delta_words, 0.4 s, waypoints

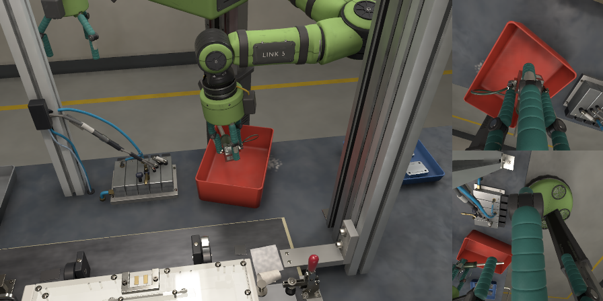R -318 422 822, 0 100 0, -80 0 60, 102. L 6 578 683, 13 99 2, -60 10 -80, 37. Camera 671, -1 65 76, 100 1 0

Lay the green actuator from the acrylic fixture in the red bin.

R right 0 L right 10 down 6 away 23 tipaway 2 close 10
